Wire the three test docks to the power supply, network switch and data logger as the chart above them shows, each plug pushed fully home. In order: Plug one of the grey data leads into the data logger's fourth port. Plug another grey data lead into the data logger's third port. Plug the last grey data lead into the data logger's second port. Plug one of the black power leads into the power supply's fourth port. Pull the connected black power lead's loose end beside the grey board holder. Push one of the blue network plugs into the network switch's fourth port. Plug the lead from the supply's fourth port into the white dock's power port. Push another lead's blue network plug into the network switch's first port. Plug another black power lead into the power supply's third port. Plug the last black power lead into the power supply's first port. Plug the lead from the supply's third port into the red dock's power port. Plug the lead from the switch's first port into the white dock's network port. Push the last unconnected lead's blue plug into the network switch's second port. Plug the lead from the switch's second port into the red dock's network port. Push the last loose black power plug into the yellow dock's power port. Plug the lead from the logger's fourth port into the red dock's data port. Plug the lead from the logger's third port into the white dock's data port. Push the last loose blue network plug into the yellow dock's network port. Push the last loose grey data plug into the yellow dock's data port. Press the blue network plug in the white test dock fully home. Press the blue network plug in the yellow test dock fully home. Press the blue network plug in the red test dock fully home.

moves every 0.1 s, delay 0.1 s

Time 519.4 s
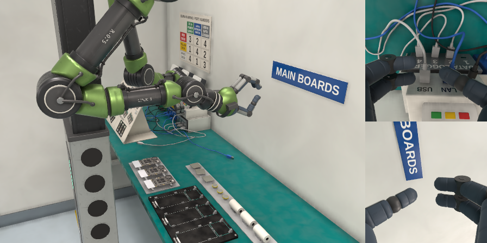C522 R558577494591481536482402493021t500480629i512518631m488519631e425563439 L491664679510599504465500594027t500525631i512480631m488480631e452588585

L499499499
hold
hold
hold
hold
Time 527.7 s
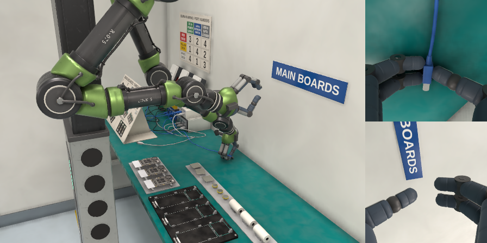C522 R558577493591481536482402493021t500480629i512518631m488519631e425563439 L553693599500600500569500573008t500515630i512490631m488490631e473585572

hold
Li500503498m500503498
hold
Lt500497499
L500497500
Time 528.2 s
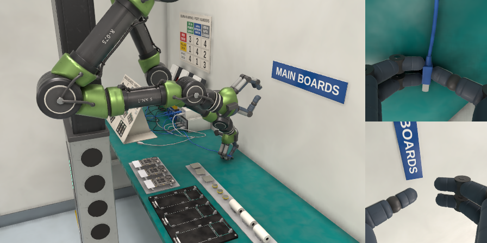C522 R558577493591481536482402493021t500480629i512518631m488519631e425563439 L553693599500600499569500573007t500514629i512490630m488490630e473585572

L500494500
L500488500
L499482500
L499477500
L499475499
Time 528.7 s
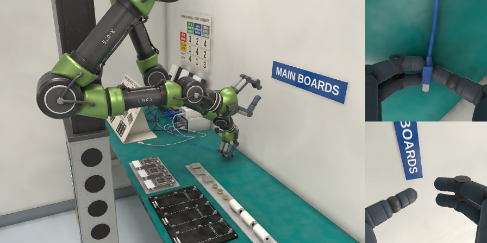C522 R558577493591481536482402493021t500480629i512518631m488519631e425563439 L553690599500600500569500573007t500514629i512490630m488490630e471586572

L499480500
hold
L499496500
hold
hold
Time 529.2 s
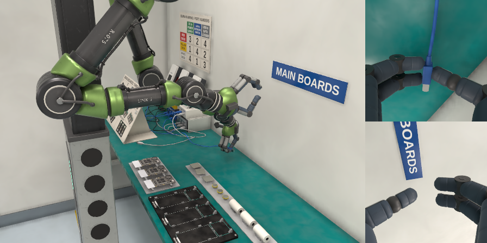C522 R558577493591481536482402493021t500480629i512518631m488519631e425563439 L553683599500600499569500573007t500514629i512490630m488490630e466588571

L494499515t500494497i500505498m500504498
L487499531501500500500t500493496m500505497
L481503545
L479509549i500506497
L482516545
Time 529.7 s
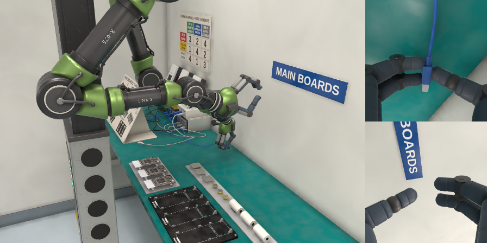C522 R558577493591481536482402493021t500480629i512518631m488519631e425563439 L550683607500600500569500573006t500513628i512490630m488490630e464588572

L485521537
L490522525
L493520514
L497512506
hold
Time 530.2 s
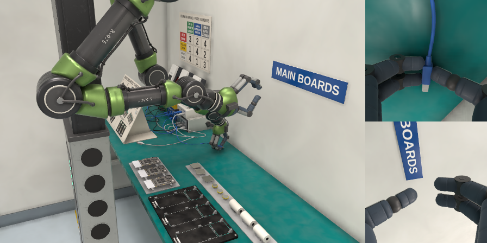C522 R558577493591481536482402493021t500480629i512518631m488519631e425563439 L544691621500600500569500573006t500513628i512490630m488490630e468586578

hold
hold
hold
Lt500497499i500503499m500503499
Lt500501500i500501500m500501500
Lt500502500i500499500m500498500
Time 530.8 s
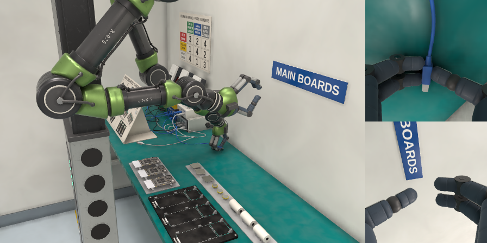C522 R558577493591481536482402493021t500480629i512518631m488519631e425563439 L544692621500600500569500573007t500513629i512490631m488490630e469586578

Lt500503500i500497500m500497500
Lt500503500i500496500m500496500
Lt500505500i500493500m500494500
Lt500503500
Lm500496500
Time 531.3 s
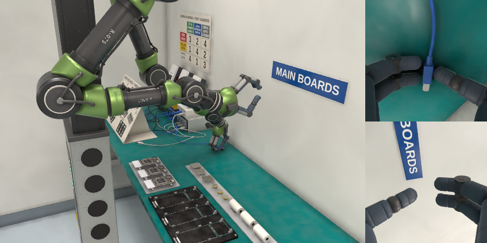C522 R558577493591481536482402493021t500480629i512518631m488519631e425563439 L544692621500600500569500573017t500519629i512485631m488485631e469586578

hold
hold
Lt500500501
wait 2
L500494500
L500487500
L501475499
L502466499500499501500
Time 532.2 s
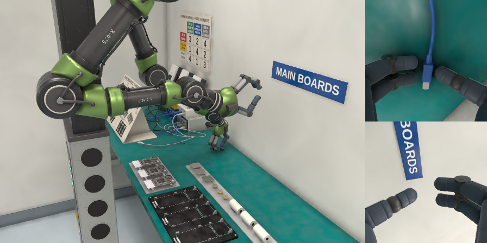C522 R558577493591481536482402493021t500480629i512518631m488519631e425563439 L544691621500600500568500573020t500519630i512482631m488482631e468586578

L503460498
L504459499
L502471499500499500500
L501484499
hold
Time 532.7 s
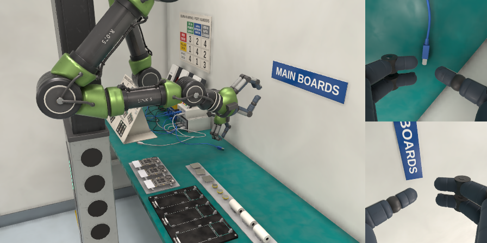C522 R558577493591481536482402493021t500480629i512518631m488519631e425563439 L546676621500600500568500574020t500519630i512482631m488482631e461588574

hold
hold
L501515503500501500500t500504500i500496500m500496500
L501529505500502500500t500508500i500492500m500492500
L501539506499503500500
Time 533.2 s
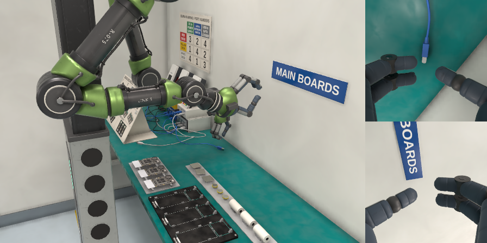C522 R558577493591481536482402493021t500480629i512518631m488519631e425563439 L546677621500600500568500574024t500521630i512480631m488480631e461588574

L501538505
L501531503500501499500
L500523501
L501513501
L502505502
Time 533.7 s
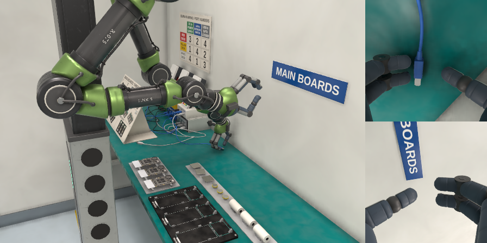C522 R558577493591481536482402493021t500480629i512518631m488519631e425563439 L546691623500600500569500572036t500527630i512474631m488474631e471585580

L503499504
L504497505
L505497505
L505498505
L504498505
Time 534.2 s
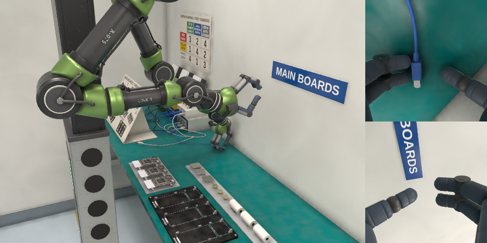C522 R558577493591481536482402493021t500480629i512518631m488519631e425563439 L548692625500600500569500572036t500527630i512474631m488474631e474584581

L505497506
L505493505
L504487504
L503476501
L500465498t500504500
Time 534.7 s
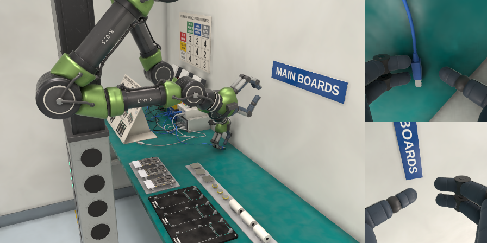C522 R558577493591481536482402493021t500480629i512518631m488519631e425563439 L548690626500600500569500572033t500524630i512474631m488474631e474584581

L498458495
L496459493t500505499
L496471494
L497485496t500501500
Lt500499500
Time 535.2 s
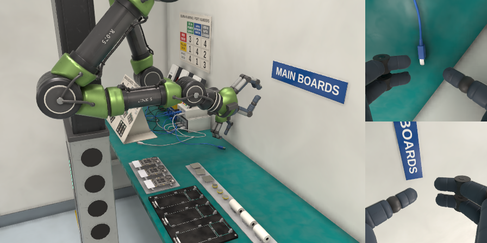C522 R558577493591481536482402493021t500480629i512518631m488519631e425563439 L547676624501600500569499572038t500529629i512474631m488474631e463588576

Lt500498501
Lt500498500
hold
L499507499500495500500t500495500i500506500m500505500
L497522498500487500500t500495500
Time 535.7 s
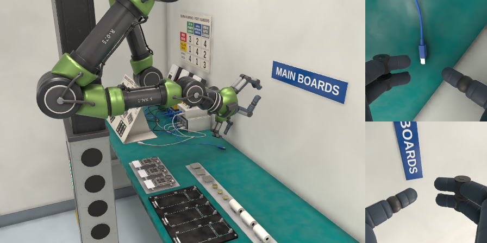C522 R558577493591481536482402493021t500480629i512518631m488519631e425563439 L547675624500600500569500572036t500527629i512474631m488474631e463588576

L496535497500483500500t500495500m500505500
L497540497500487500500i500501500m500502500
L498535498t500497499i500502499m500502499
L499528498t500497500i500502500m500503500
L499518498t500498499i500503499m500502499
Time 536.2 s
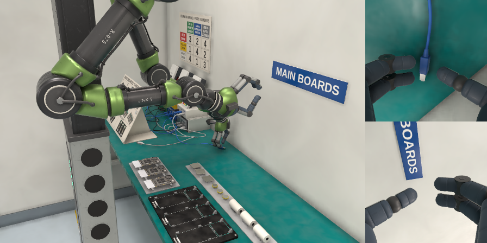C522 R558577493591481536482402493021t500480629i512518631m488519631e425563439 L546688623500600500557500582025t500522629i512479631m488479631e470586578

L499509499t500499500i500502500m500502500
Lt500498499i500502499m500502499
L499500500t500500501i500500501m500501501
Li500500501
hold
Lt500496500i500504500m500504500
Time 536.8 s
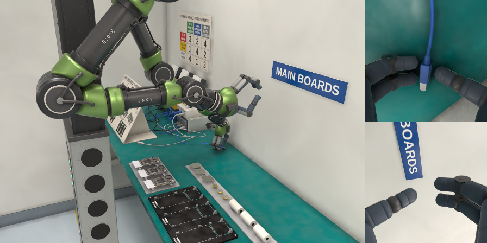C522 R558577493591481536482402493021t500480629i512518631m488519631e425563439 L546693623500600500557500582020t500519629i512482631m488482630e474584580

Lt500495500i500506499m500505499
Lm500505499
Lt500495500i500505500m500505500
Lt500495500i500505500m500505500
Lt500495500i500505500
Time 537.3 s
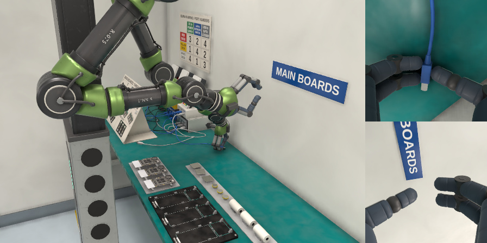C522 R558577493591481536482402493021t500480629i512518631m488519631e425563439 L546693623500600500557500582009t500514629i512487631m488487630e474584580

Lt500499499i500501499m500500499
Lt500497497i500502498m500502498
L499499498t500496496i500503497m500503497
L500491495500501500500m500503498
L501482488t500496498m500503499
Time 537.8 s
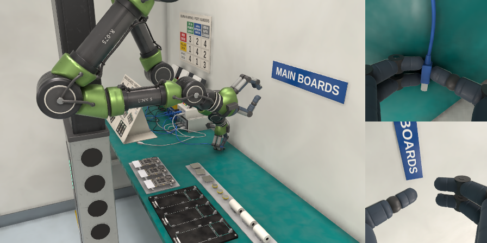C522 R558577493591481536482402493021t500480629i512518631m488519631e425563439 L546692623500600500557500582007t500513629i512489630m488488630e474584580

L500478475500502500500
L497480462
L494487452
L491492449
L487498448500499500500
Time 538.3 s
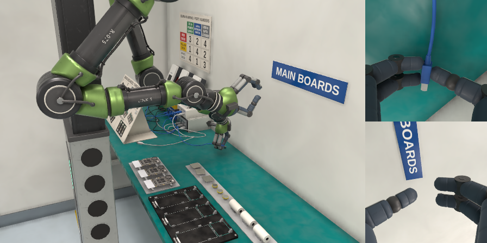C522 R558577493591481536482402493021t500480629i512518631m488519631e425563439 L546685610500600500558500581007t500513629i512489630m488488630e464588573

L484502450499498500500
L482507453
L483512459499498500500
L486517469
L491519479
